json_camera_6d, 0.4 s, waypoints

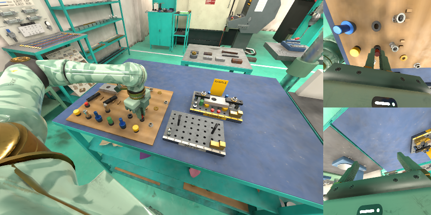R 497 94 280, 26 32 91, -84 -39 38, 110. L -96 34 550, 0 70 71, 53 -60 59, 15. Base. Camera 1324, 0 -70 -71
{"right": {"position": [0.497, 0.094, 0.280], "rotation": [-0.474, 0.863, -0.174, -0.842, -0.387, 0.376], "gripper": 0.110}, "left": {"position": [-0.096, 0.034, 0.550], "rotation": [-0.846, -0.380, 0.375, 0.534, -0.603, 0.593], "gripper": 0.015}, "base": [0.000, 0.000, 0.000]}

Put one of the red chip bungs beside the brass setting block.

{"right": {"position": [0.497, 0.094, 0.280], "rotation": [-0.474, 0.863, -0.174, -0.842, -0.387, 0.376], "gripper": 0.110}, "left": {"position": [-0.049, 0.019, 0.502], "rotation": [-0.846, -0.380, 0.375, 0.534, -0.602, 0.593], "gripper": 0.000}, "base": [0.000, 0.000, 0.000]}
